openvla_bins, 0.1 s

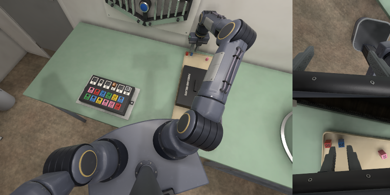R 318 -321 891, 0 41 91, 100 4 -1, 22. L -496 143 361, 0 40 92, 94 -32 14, 110. Base. Head -15 66. Camera 745, 0 -40 -91

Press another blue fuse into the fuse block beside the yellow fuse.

128 128 128 128 128 128 50 128 128 128 128 128 128 255 128 128 128 128 128
